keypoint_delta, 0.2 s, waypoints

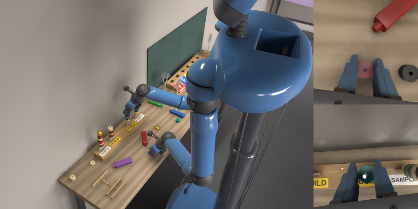R -148 1144 1309, -45 87 22, 45 0 89, 27. L 14 1278 1106, -35 87 35, 70 0 71, 27. Base. Camera 1296, 2 64 77, 100 -3 0

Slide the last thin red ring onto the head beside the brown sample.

R500509499493499489506498514 L500500500482500482519500519 B500500500
